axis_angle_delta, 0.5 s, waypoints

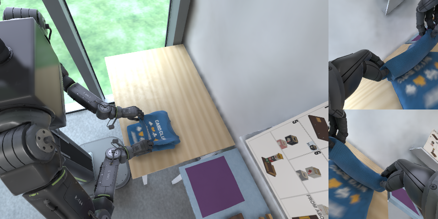R 375 -146 916, 52 12 -85, 85 5 53, 3, tips 7 36 102, 17 50 106, 3 54 107, -11 44 102, -23 45 91. L 373 7 916, 51 -15 -85, -84 10 -53, 1, tips 17 -38 102, 16 -53 106, 4 -50 105, -11 -46 102, -23 -47 92. Base. Camera 300 -397 1803, 22 42 -88, 94 -32 9

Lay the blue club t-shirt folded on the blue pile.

right position: -5.2 0.0 -4.6; rotation: 0.05 -1.00 0.04 4.8; gripper: 0.0; thumb: 0.8 2.5 -1.3; index: -0.1 -1.9 -0.8; middle: 0.1 -1.3 -0.6; ring: 0.0 -0.1 0.0; little: 0.0 -0.1 0.0
left position: -5.2 0.0 -4.5; rotation: -0.15 -0.99 0.02 4.9; gripper: 0.0; thumb: -0.1 -2.0 -1.2; index: 0.0 1.8 -0.7; middle: 0.0 0.6 -0.3; ring: 0.0 0.0 0.0; little: 0.0 0.0 0.0
base: 0.0 0.0 0.0
